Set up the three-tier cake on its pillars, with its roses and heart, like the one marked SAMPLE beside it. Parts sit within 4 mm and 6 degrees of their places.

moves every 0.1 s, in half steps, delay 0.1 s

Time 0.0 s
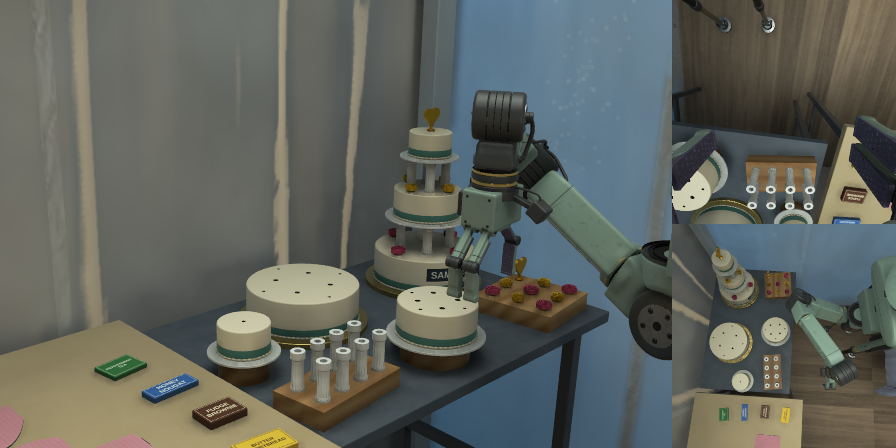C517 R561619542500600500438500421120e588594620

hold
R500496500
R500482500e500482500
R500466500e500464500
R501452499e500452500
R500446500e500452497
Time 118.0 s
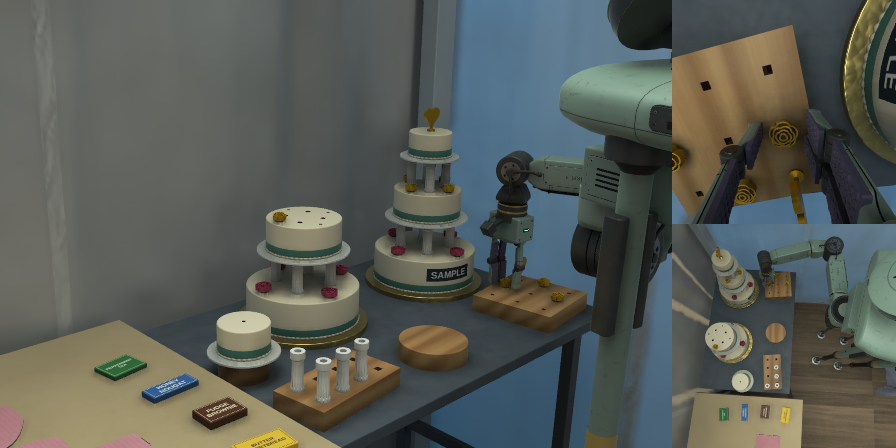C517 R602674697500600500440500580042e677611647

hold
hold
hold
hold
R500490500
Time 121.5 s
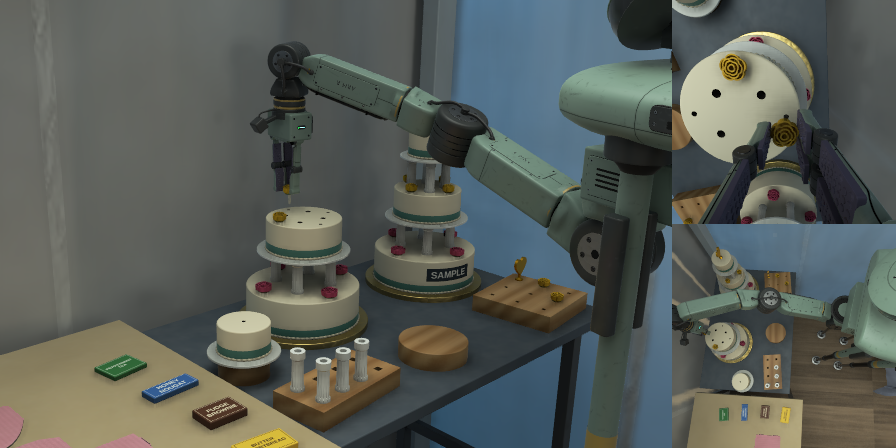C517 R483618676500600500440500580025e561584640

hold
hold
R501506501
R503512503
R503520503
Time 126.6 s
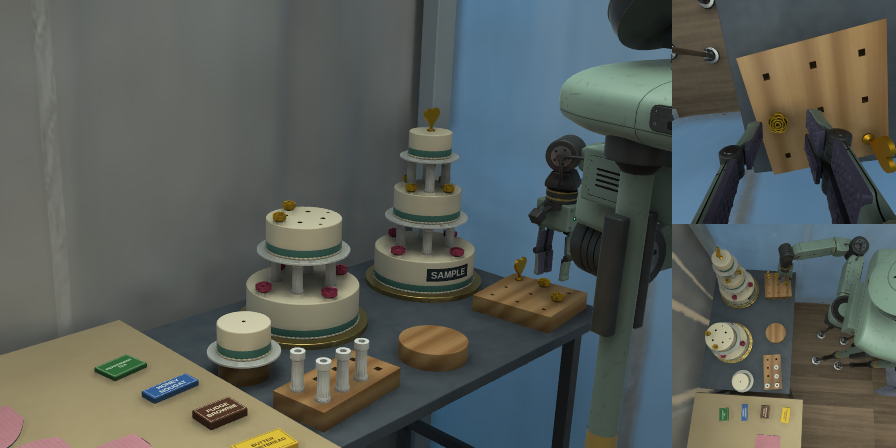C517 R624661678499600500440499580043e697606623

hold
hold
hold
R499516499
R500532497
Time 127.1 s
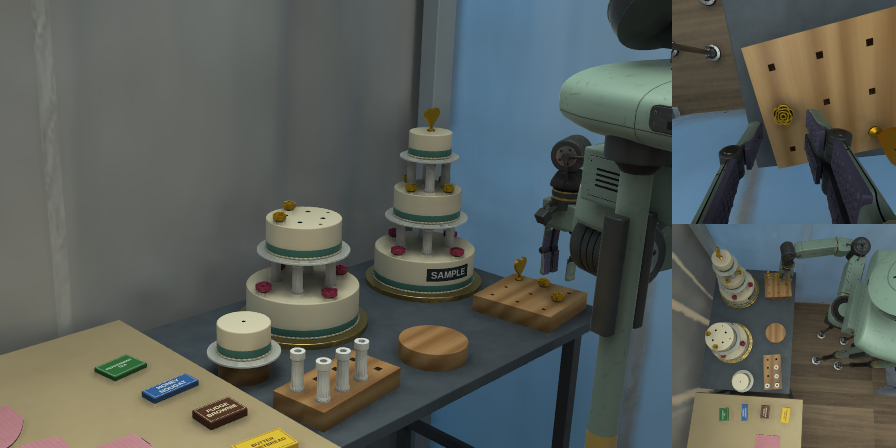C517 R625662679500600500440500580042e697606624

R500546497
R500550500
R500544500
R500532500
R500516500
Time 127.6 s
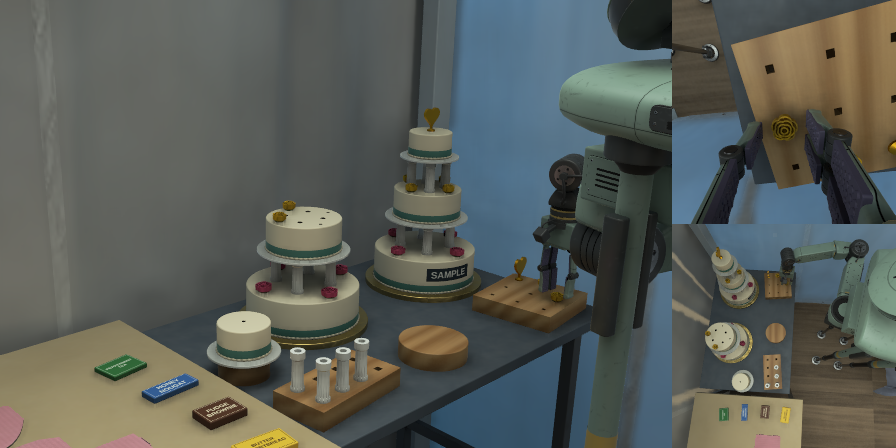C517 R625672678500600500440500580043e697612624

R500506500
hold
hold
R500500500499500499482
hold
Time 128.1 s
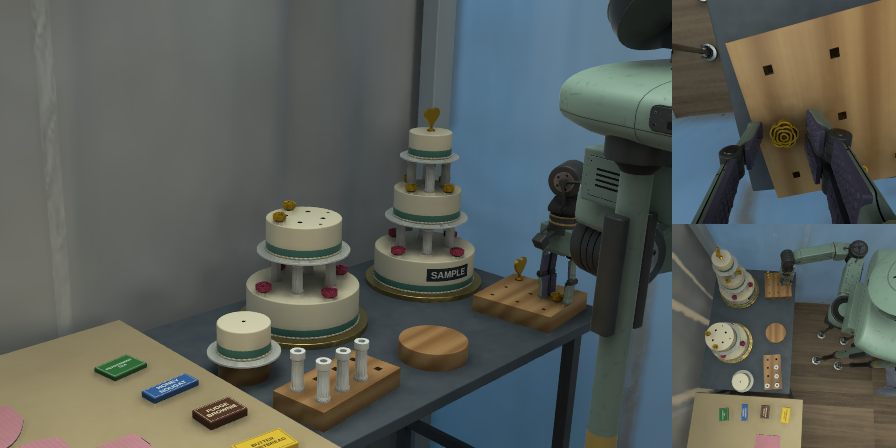C517 R625674678501600500440500580040e697612624

R500500500500500500500
hold
hold
R500500500500500500497
R500496500
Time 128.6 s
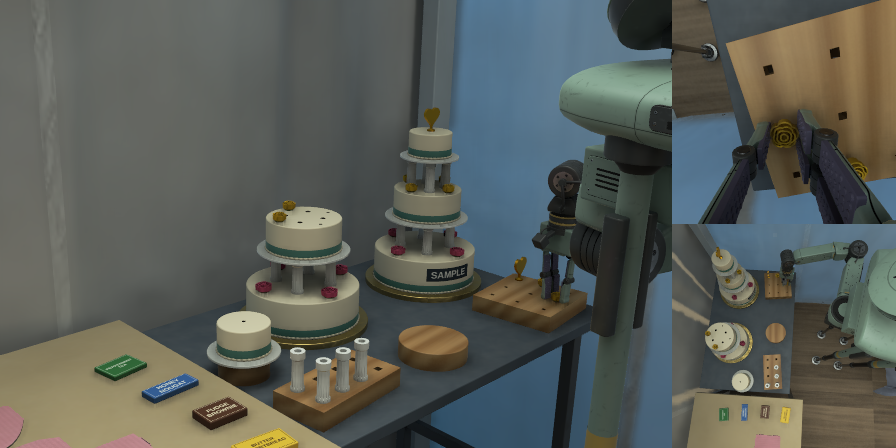C517 R625674678500600500440500580025e697612624

R500480500
R497458500500500500496
R487440498500500500508
R473432494
R445434490
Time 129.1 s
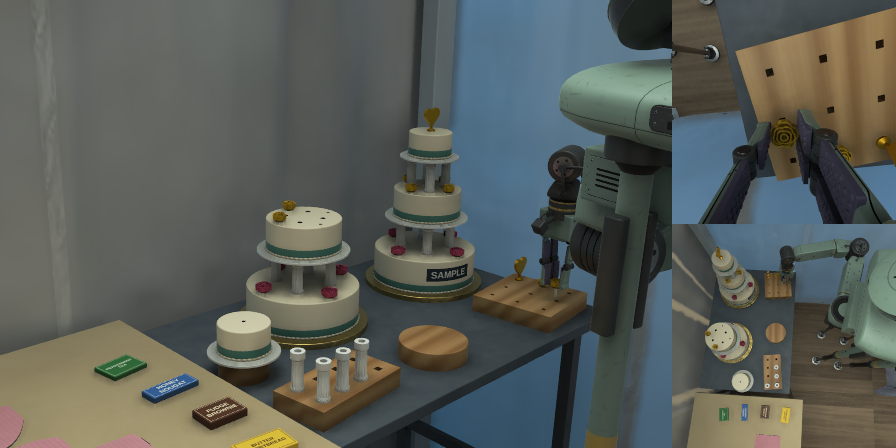C517 R621661677500600500440500580025e696606625

R417438486
R403444483
R398448479
R398452479
R399452481
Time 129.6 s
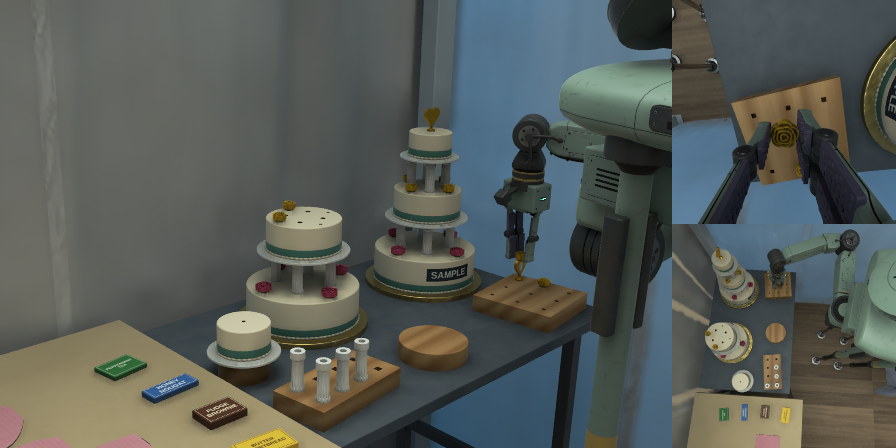C517 R598648673501600500440500580025e681595640

R399452481
R396450481
R396450481
R398450482
R400452482
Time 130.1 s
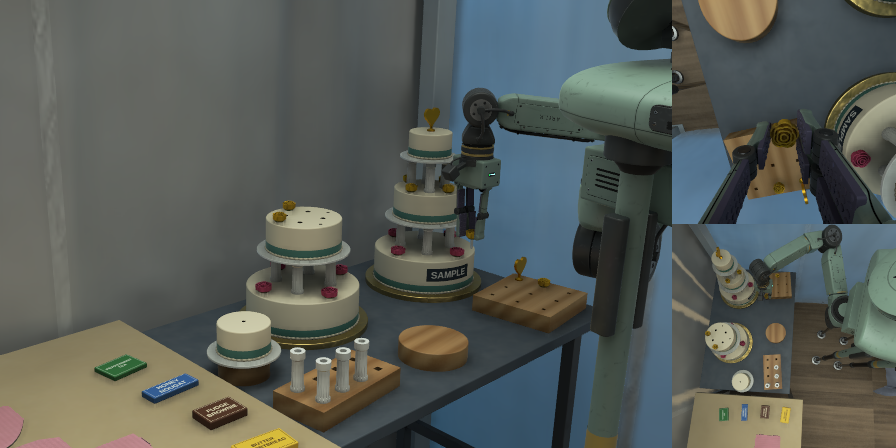C517 R571635667501600500440501580025e659585653

R398452479
R399454481
R396454481
R393456481e394488520
R392458479e389504520
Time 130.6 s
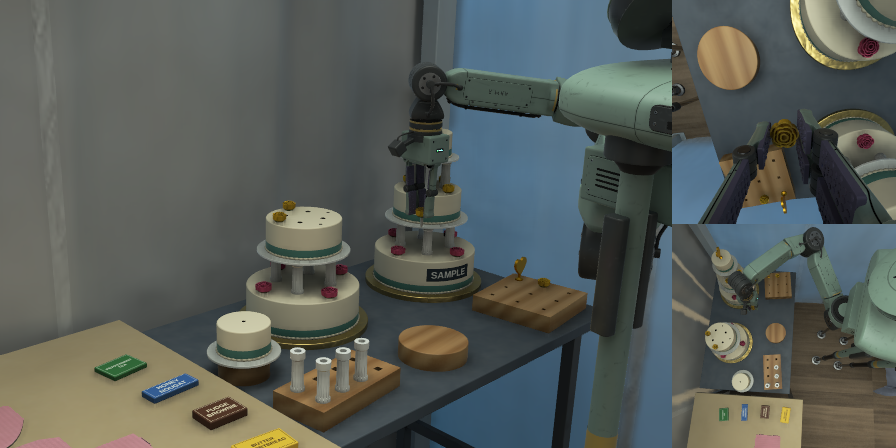C517 R544622662501600500440501580025e632577659

R395464479
R392468479
R392474479
R389482479
R393496481
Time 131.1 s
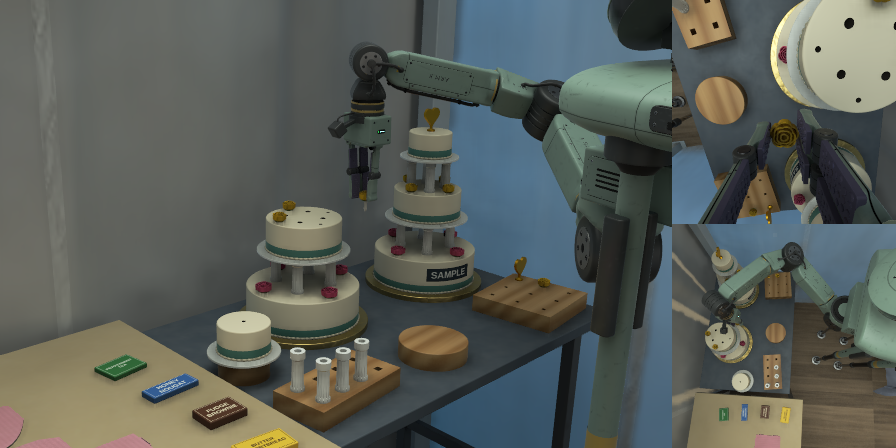C517 R516614656501600499440501580025e603575657

R403506483
R431520487
R459526494
R484520501
hold
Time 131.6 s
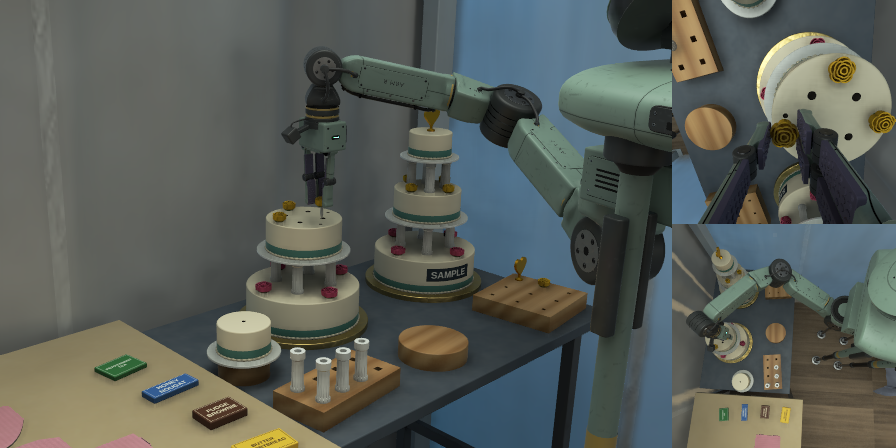C517 R500618652501600500440500580025e587578654

hold
hold
R501504501
R503508500
R503516500
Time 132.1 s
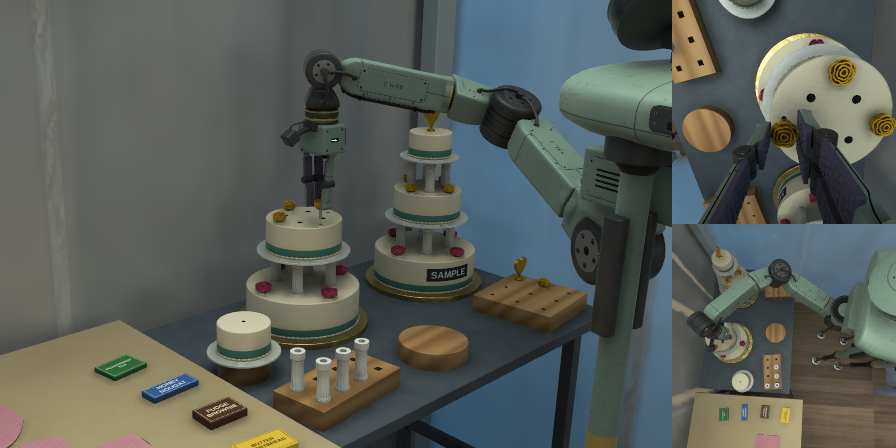C517 R500619653500600500440500580025e588578654

R500520500
R500524500
R500524500
R500522500
R500520500
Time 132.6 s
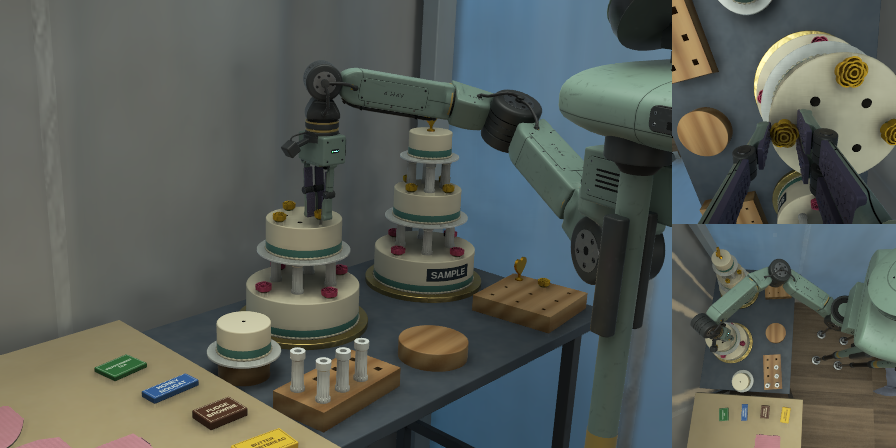C517 R500625653500600500440500580025e589580656

hold
hold
R500500500
hold
R500500500500500500517
hold
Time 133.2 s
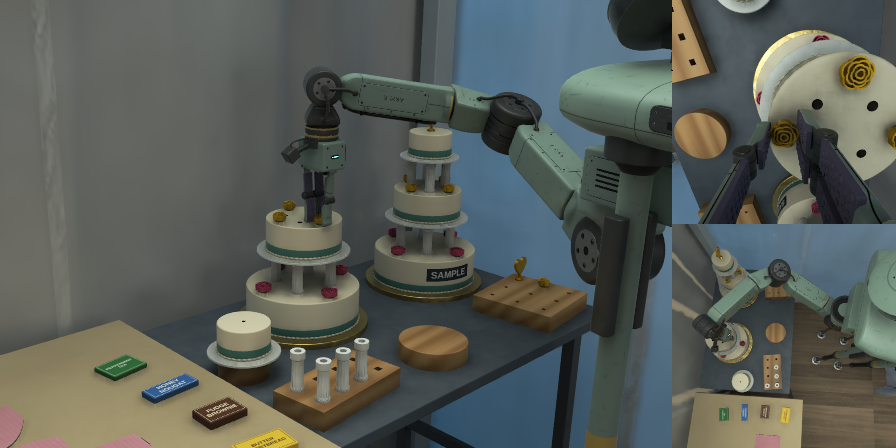C517 R500626653500600500440500580026e589581656

hold
hold
hold
hold
R500496500
R500480500
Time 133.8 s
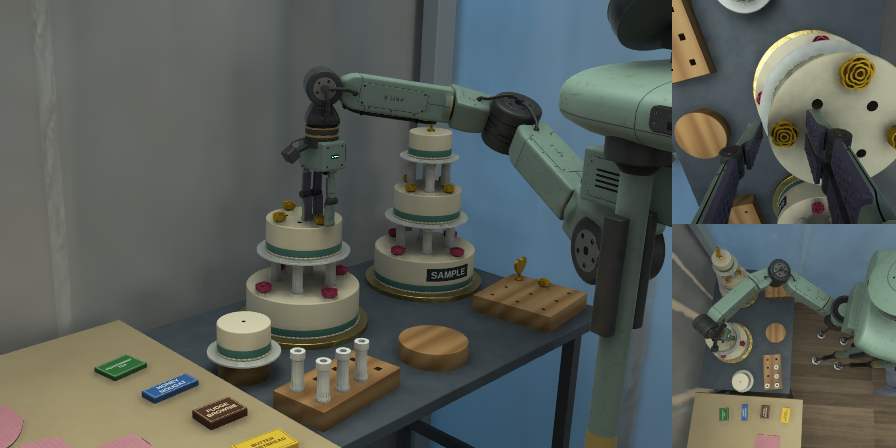C517 R500626653500600500440500580042e589581656

R501462501
R507450502
R517450506
R545460516
R574474528
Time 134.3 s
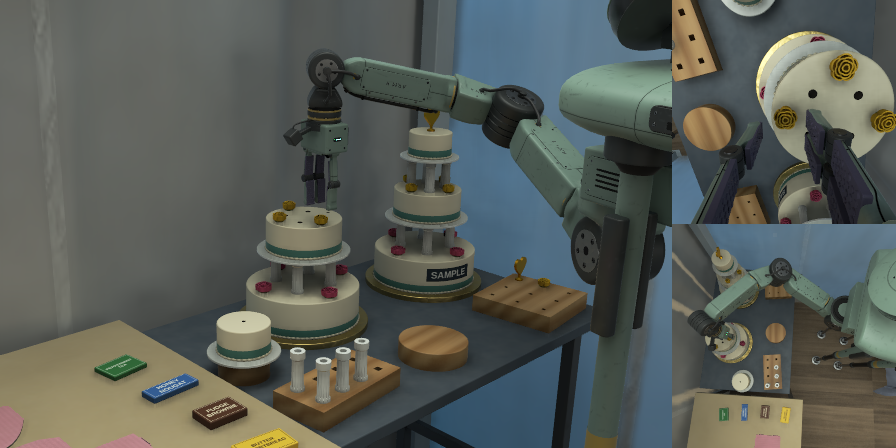C517 R503616653500600500440500580042e592576655

R595490536
R603504539
R606516539
R603522536
R600528536
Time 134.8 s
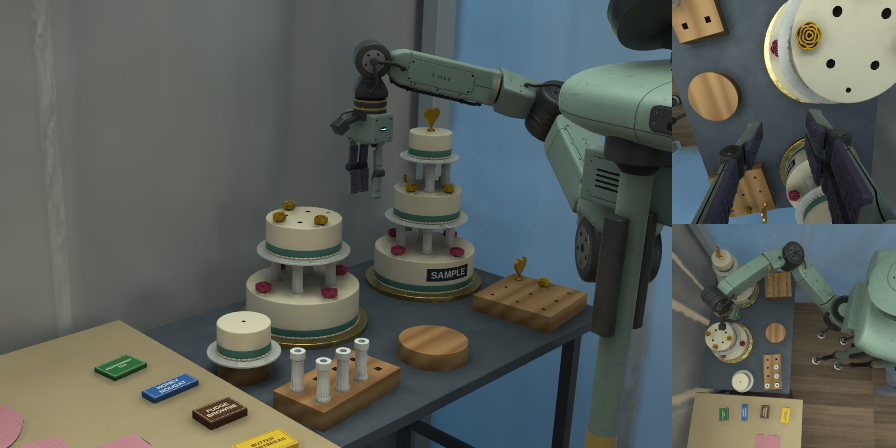C517 R528616663500600500440499580042e618577660

R602532538
R599534537
R597536536
R597540536
R596540534
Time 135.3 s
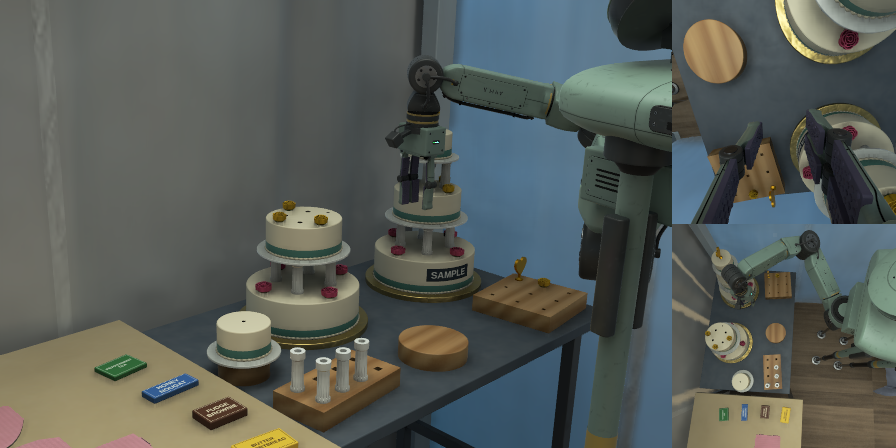C517 R554624673500600500440500580042e643584659

R596540534
R597542536
R595542536
R597544536
R597542536
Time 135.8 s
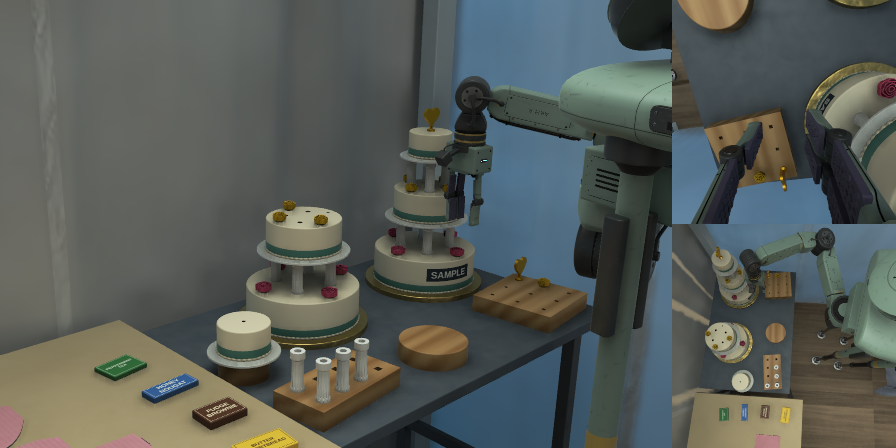C517 R579635683500600500440500580042e664593653

R597542536
R596542534500500500500
R596544534
R597544536
R595546536
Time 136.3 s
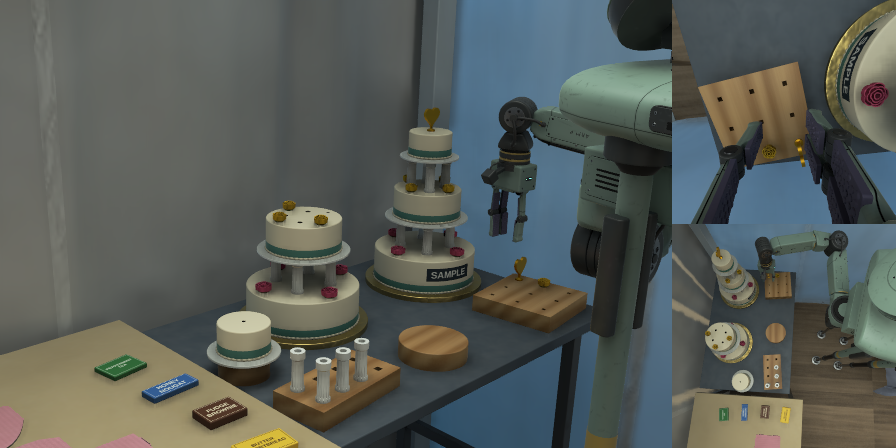C517 R604647692499600500440500580042e680602643

R588550531
R577552528
R549546518
R525538510
R508520503
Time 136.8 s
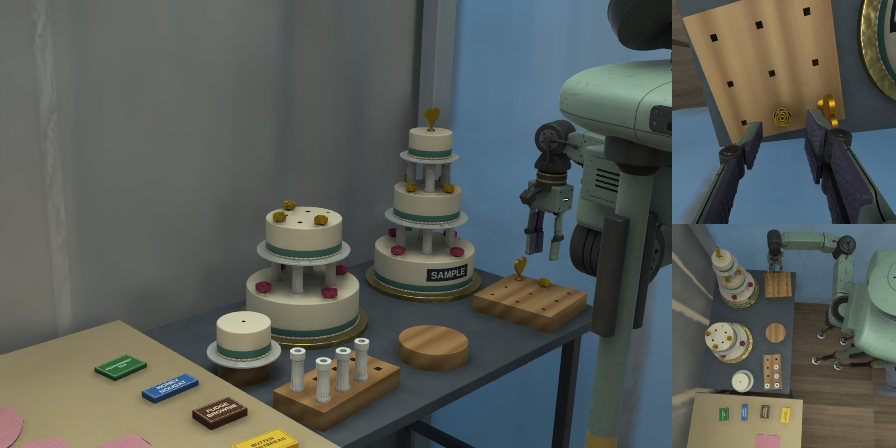C517 R622659699499600500440500580042e687609637

hold
hold
R497500500
hold
hold
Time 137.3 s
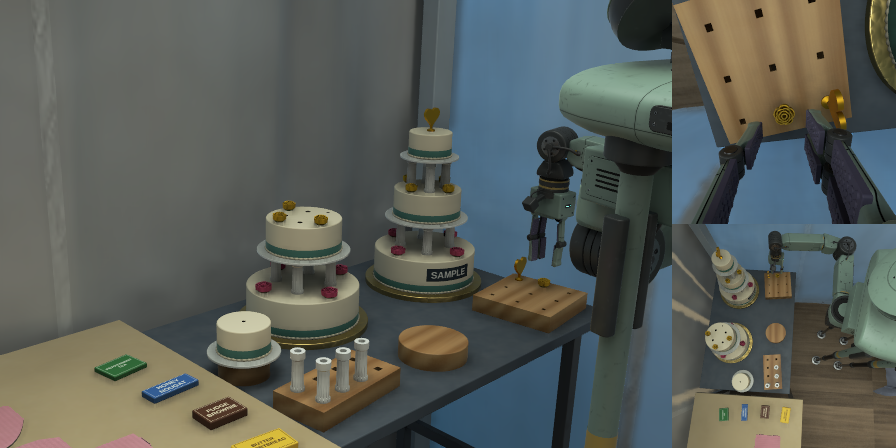C517 R623661700500600500440500580042e687610637

hold
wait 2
R500516500
R501532499
R501546499
R500550500
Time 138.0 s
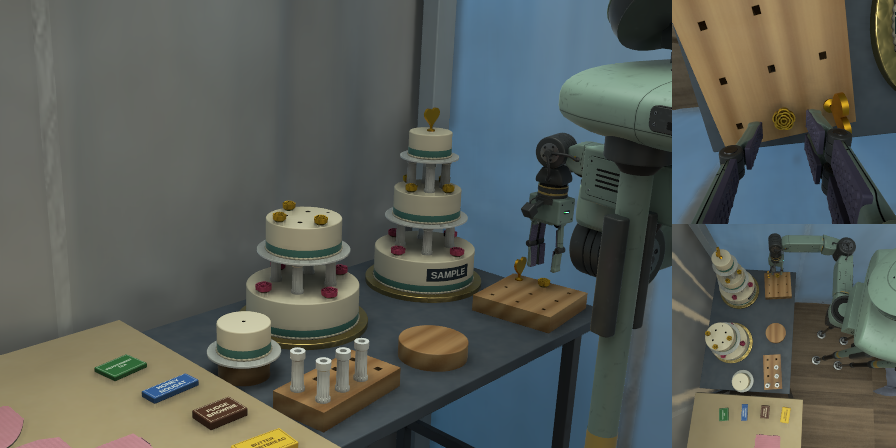C517 R623667699500600500440500580042e688613637

R500546500
R500534500
R500518500
hold
hold
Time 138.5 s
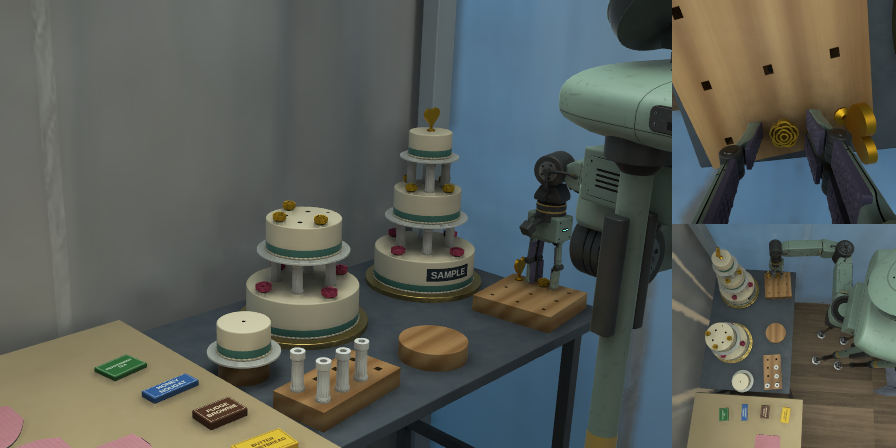C517 R623674700500600500440500580042e688616637

hold
hold
hold
R501498499
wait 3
R500500500500500500482
hold
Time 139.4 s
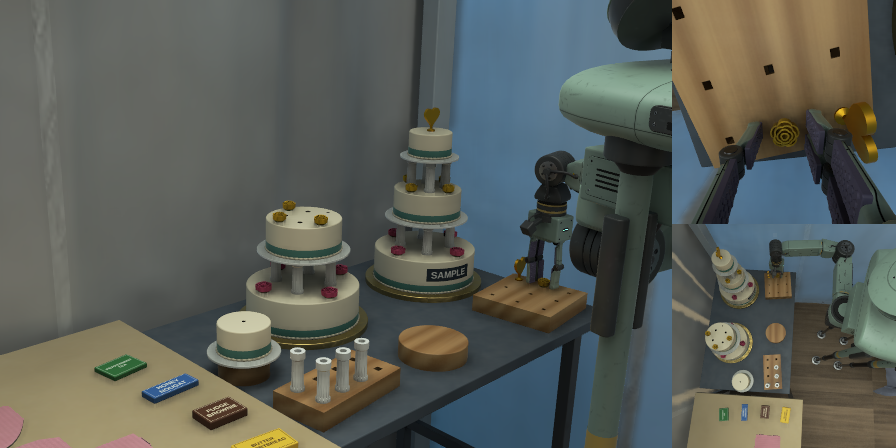C517 R623674699500600500440500580041e688616637

hold
hold
hold
hold
R500490500
R500468500
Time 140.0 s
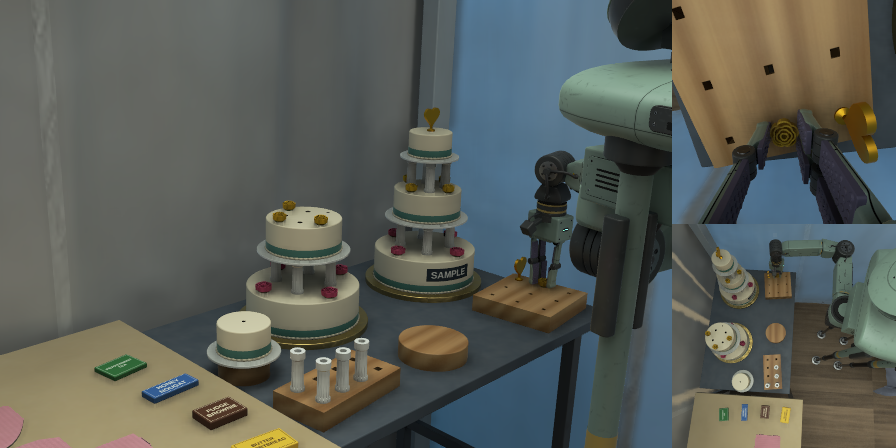C517 R623674699500600500440500580026e688616637

R494446500
R480434496
R455430492
R424436485
R403444480
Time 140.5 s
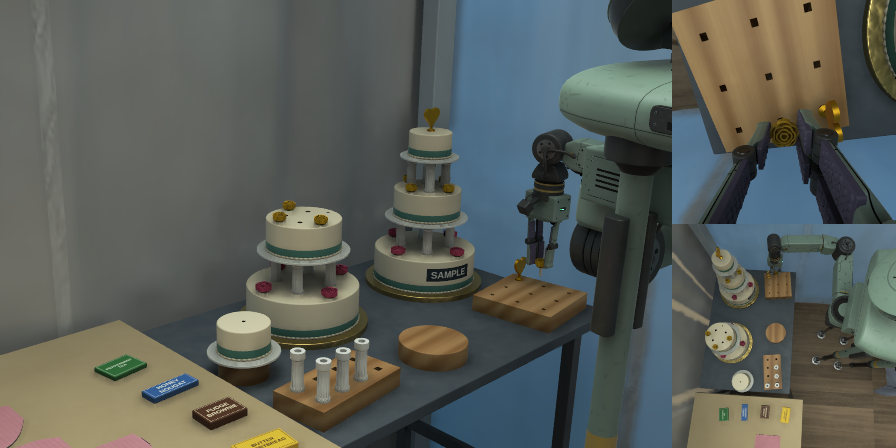C517 R617659698500600500440500580026e684607641

R396450478
R396454478
R395456479
R392456476
R393456478
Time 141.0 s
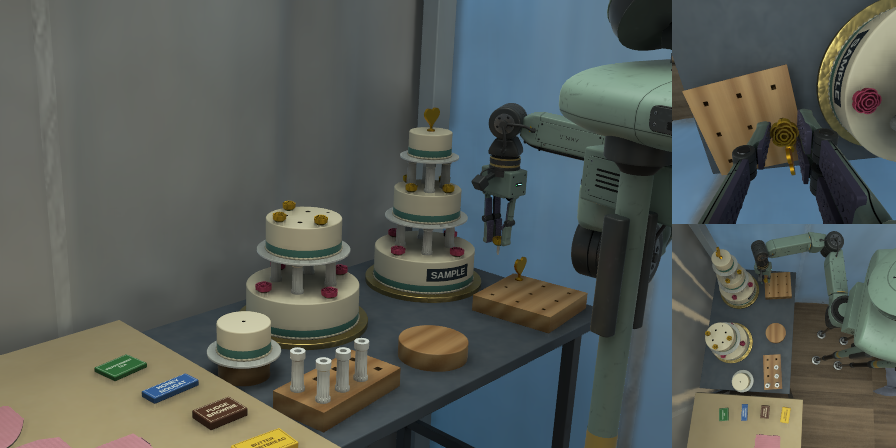C517 R586645691500600500440500580026e667598653

R395454479
R393454478
R395456476
R393454478
R392454479
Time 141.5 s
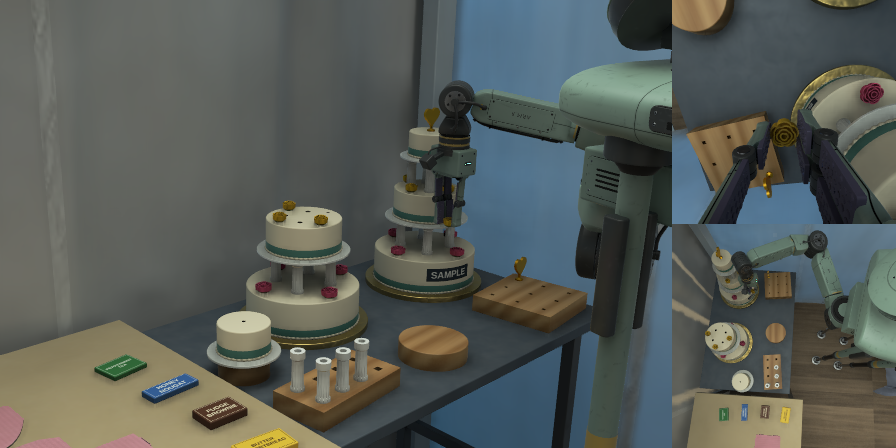C517 R562634686500600500440500580026e644590661

R391456478
R392460476
R392464476
R389468476
R388474478
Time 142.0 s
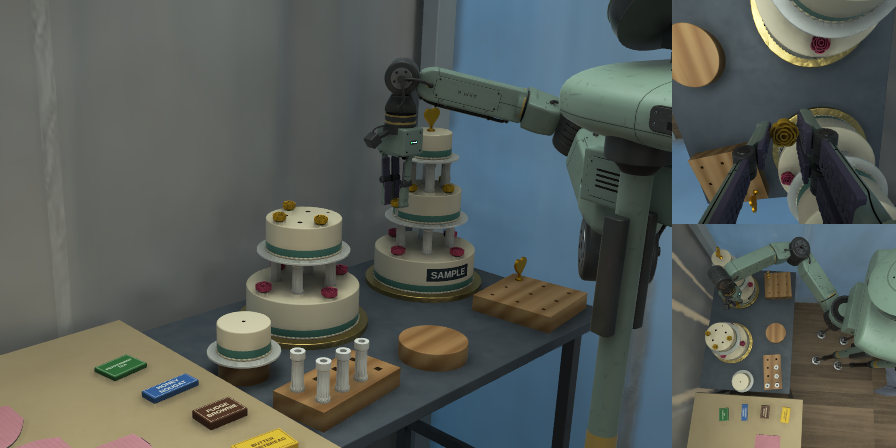C517 R533623679500600500440501580026e616583662

R388480478
R393486478
R410490481
R434494487
R462496494
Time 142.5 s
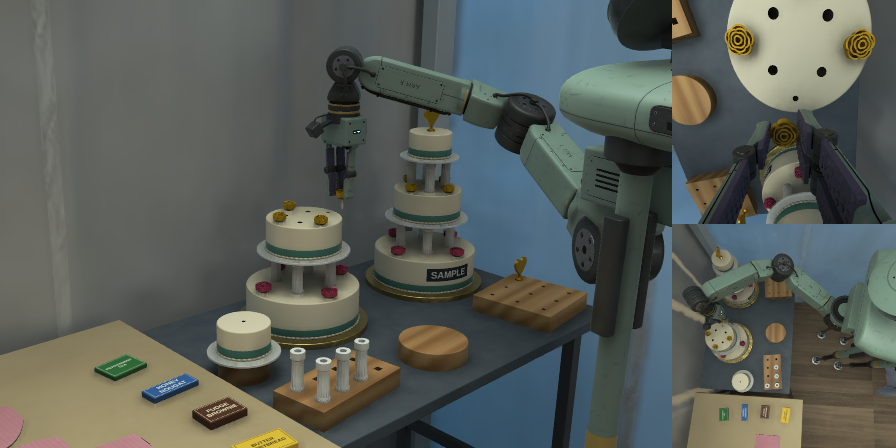C517 R507618673500600499440501580026e591581657

hold
R499500501
hold
hold
R499506501
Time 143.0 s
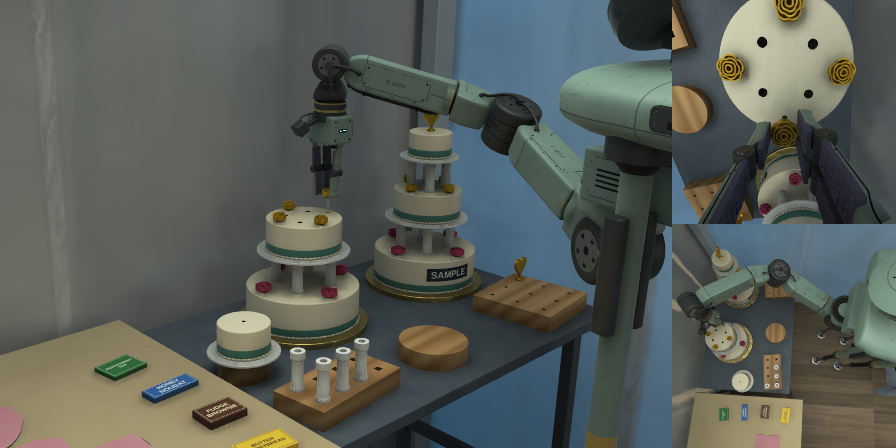C517 R503618673500600500440500580026e589581656

R500512503
R501518501
R500520500
R500524500
R500524500
